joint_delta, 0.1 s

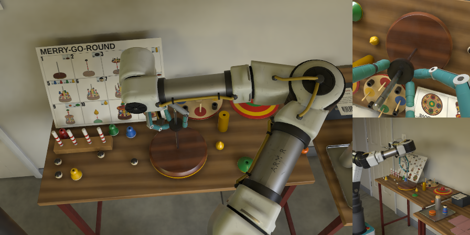R joints 123 47 -105 130 97 -94 16, 514 -196 181, 13 -21 -97, 45 88 -13, 32, tips 0 -46 203, 10 4 200, -10 4 199. Torso joints 262. Base. Camera -40 -152 979, 58 -7 -81, -18 -98 -4

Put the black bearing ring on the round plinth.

R453502463517430537521485t500508499i498495499m501496498 T502 B500500500
